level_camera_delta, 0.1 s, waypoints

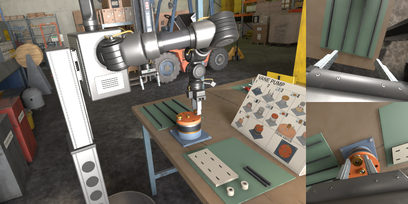R 175 450 968, 0 100 0, 26 0 -97, 40. L -60 427 1392, 9 97 -23, -93 1 -37, 110. Base. Camera 575, -4 37 93, 99 11 0

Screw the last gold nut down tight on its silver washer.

R500500500500464500500 L500500500500501501500 B500500500
